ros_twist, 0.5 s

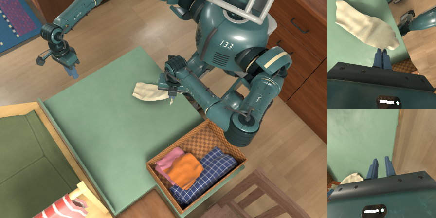R 587 -281 100, 0 26 -97, 25 -93 -25, 20. L 325 33 111, -1 0 -100, -71 71 0, 2. Base. Camera 734 437 1212, -28 -31 -91, -79 61 4

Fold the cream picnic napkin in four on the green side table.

right_twist: {linear: {x: 0.000, y: 0.000, z: 0.000}, angular: {x: 0.00, y: 0.00, z: 0.00}}
right_gripper: {position: 0.020}
left_twist: {linear: {x: 0.050, y: 0.029, z: -0.023}, angular: {x: 0.00, y: 0.00, z: -0.32}}
left_gripper: {position: 0.000}
cmd_vel: {linear: {x: 0.000, y: 0.000}, angular: {z: 0.000}}
